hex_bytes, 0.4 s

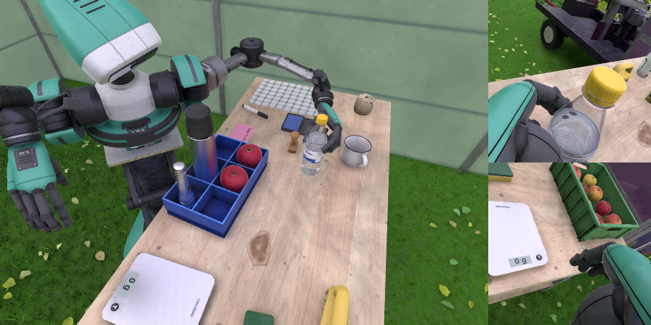R -383 478 360, 0 100 0, 40 0 -92, 96, tips 15 -12 123, 21 106 124, 4 106 125, -13 107 122, -28 104 102. L 221 568 649, -56 54 -62, -75 -1 67, 52, tips 14 -12 124, 23 -78 125, 6 -80 125, -10 -40 60, -21 -40 54. Camera 707, 0 71 71, 100 0 0

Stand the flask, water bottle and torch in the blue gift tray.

7FF8008008008008000008008008008008008008008008008008008008008008008B47FE78C8008008009AC8008008008008008008008008007F57EB7DC7FE7ED7E3
